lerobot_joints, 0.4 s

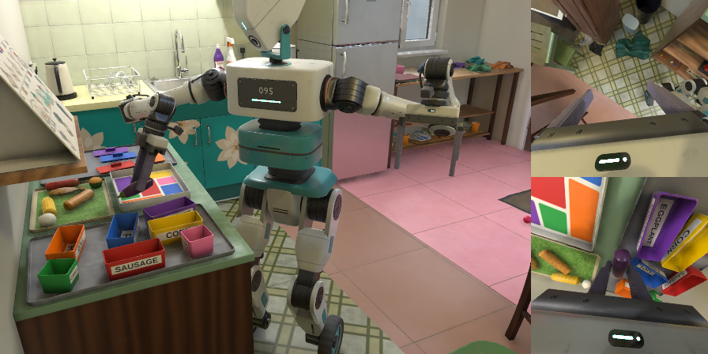R joints 56 61 -53 131 -124 104 -95, 435 -308 121, 37 -20 -91, 48 88 0, 38. L joints 126 122 -85 129 -84 115 -173, 226 499 221, 26 0 -97, 0 -100 0, 128. Torso joints 337. Base. Camera 1418 600 675, -83 -40 -39, -42 91 -2
{"right_j1.pos": 55.7, "right_j2.pos": 61.5, "right_j3.pos": -52.5, "right_j4.pos": 131.0, "right_j5.pos": -123.8, "right_j6.pos": 104.4, "right_j7.pos": -95.1, "right_grip.pos": 29, "left_j1.pos": 126.3, "left_j2.pos": 122.0, "left_j3.pos": -84.9, "left_j4.pos": 128.7, "left_j5.pos": -84.2, "left_j6.pos": 115.1, "left_j7.pos": -172.5, "left_grip.pos": 100, "t1.pos": 337.0, "forward.pos": 0.0, "left.pos": 0.0, "turn_left.pos": 0.0}

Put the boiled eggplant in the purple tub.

{"right_j1.pos": 72.2, "right_j2.pos": 48.3, "right_j3.pos": -71.4, "right_j4.pos": 130.5, "right_j5.pos": -118.2, "right_j6.pos": 106.9, "right_j7.pos": -78.1, "right_grip.pos": 29, "left_j1.pos": 126.3, "left_j2.pos": 122.1, "left_j3.pos": -84.9, "left_j4.pos": 128.7, "left_j5.pos": -84.1, "left_j6.pos": 115.1, "left_j7.pos": -172.5, "left_grip.pos": 100, "t1.pos": 336.8, "forward.pos": 0.0, "left.pos": 0.0, "turn_left.pos": 0.0}
